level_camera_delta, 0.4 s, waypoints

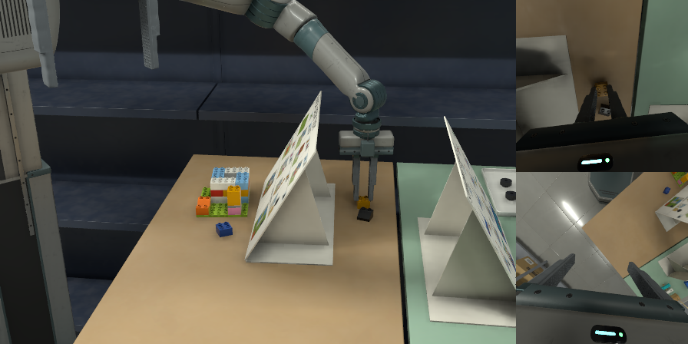R -208 228 865, 0 100 0, 83 0 56, 128. L 249 752 1547, 0 100 0, 100 0 -3, 25. Base. Camera 1604, -1 40 91, 100 2 0

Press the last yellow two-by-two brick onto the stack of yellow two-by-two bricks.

R500500500500500500500 L500450500500501500475 B500501500
